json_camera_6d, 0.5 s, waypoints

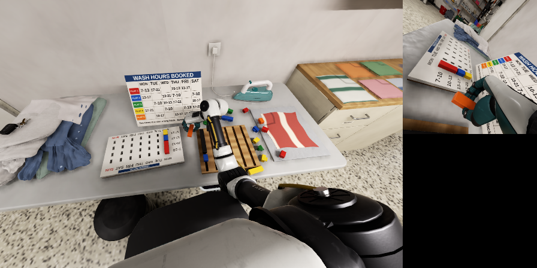R -59 -24 745, -15 52 84, -98 -21 -4, 19, tips 14 30 124, 24 63 125, 6 63 125, -10 43 56, -22 41 51. Base. Head -17 52. Camera 1419, 1 -58 -81
{"arm": {"position": [-0.059, -0.024, 0.745], "rotation": [-0.155, 0.826, -0.543, -0.977, -0.209, -0.040], "gripper": 0.019, "thumb": [0.014, 0.030, 0.124], "index": [0.024, 0.063, 0.125], "middle": [0.006, 0.063, 0.125], "ring": [-0.010, 0.043, 0.056], "little": [-0.022, 0.041, 0.051]}, "base": [0.000, 0.000, 0.000], "head": [-0.302, 0.901]}

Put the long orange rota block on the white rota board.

{"arm": {"position": [-0.059, -0.024, 0.744], "rotation": [-0.155, 0.826, -0.542, -0.977, -0.209, -0.040], "gripper": 0.004, "thumb": [0.015, 0.046, 0.119], "index": [0.023, 0.056, 0.123], "middle": [0.006, 0.055, 0.122], "ring": [-0.010, 0.044, 0.055], "little": [-0.021, 0.041, 0.051]}, "base": [0.000, 0.000, 0.263], "head": [-0.300, 0.899]}
